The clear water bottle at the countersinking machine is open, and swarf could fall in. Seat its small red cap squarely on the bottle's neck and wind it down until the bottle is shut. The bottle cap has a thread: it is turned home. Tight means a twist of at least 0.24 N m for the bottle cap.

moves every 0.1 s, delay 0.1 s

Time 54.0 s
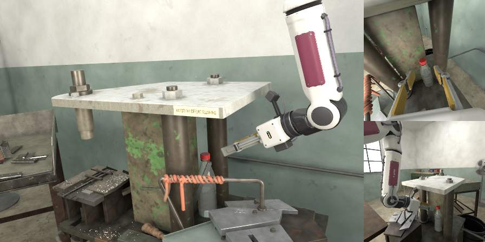C514 R532572448435548560568500573060

done
